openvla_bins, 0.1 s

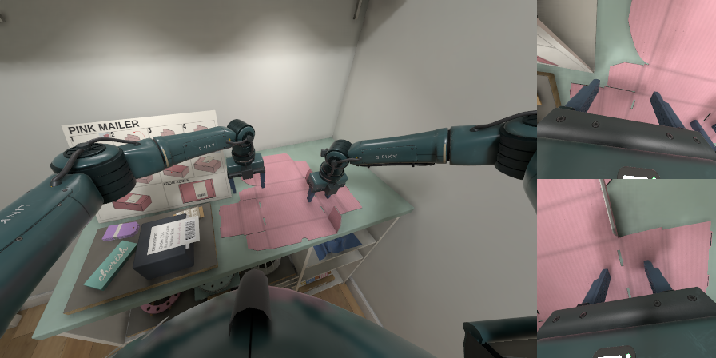R 179 62 638, -4 61 79, 97 -17 18, 60. L -70 27 627, 3 73 69, 97 -18 16, 89. Base. Camera 494, 0 -74 -68

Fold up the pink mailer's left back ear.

128 128 128 128 128 128 138 128 132 132 128 128 128 207 128 128 128
